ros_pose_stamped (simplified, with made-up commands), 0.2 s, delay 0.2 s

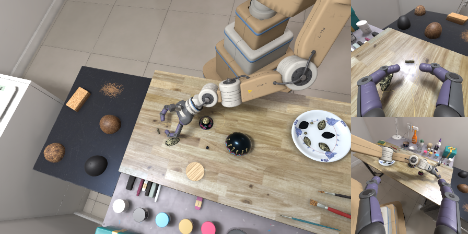R 296 68 360, 24 82 -52, 96 -27 2, 126, tips 0 -74 146, 0 74 147. L 659 263 36, 83 -15 -54, -18 -98 0, 38, tips 0 28 131, 0 -27 131. Camera 619 589 839, -2 -38 -92, -87 47 -17
right_pose: {position: {x: 0.2963, y: 0.0676, z: 0.3604}, orientation: {x: -0.690, y: -0.531, z: -0.397, w: 0.290}}
right_gripper: {position: 0.1261}
right_thumb: {thumb_x: 0.0000, thumb_y: -0.0744, thumb_z: 0.1461}
right_index: {index_x: 0.0000, index_y: 0.0736, index_z: 0.1467}
left_pose: {position: {x: 0.6591, y: 0.2630, z: 0.0357}, orientation: {x: 0.873, y: -0.080, z: 0.479, w: 0.041}}
left_gripper: {position: 0.0380}
left_thumb: {thumb_x: 0.0000, thumb_y: 0.0279, thumb_z: 0.1305}
left_index: {index_x: 0.0000, index_y: -0.0267, index_z: 0.1306}

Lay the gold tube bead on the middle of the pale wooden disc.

right_pose: {position: {x: 0.2964, y: 0.0678, z: 0.3604}, orientation: {x: -0.690, y: -0.531, z: -0.397, w: 0.290}}
left_pose: {position: {x: 0.6612, y: 0.2624, z: 0.0329}, orientation: {x: 0.872, y: -0.076, z: 0.482, w: 0.041}}
left_gripper: {position: 0.0382}
left_thumb: {thumb_x: 0.0000, thumb_y: 0.0279, thumb_z: 0.1303}
left_index: {index_x: 0.0000, index_y: -0.0270, index_z: 0.1303}
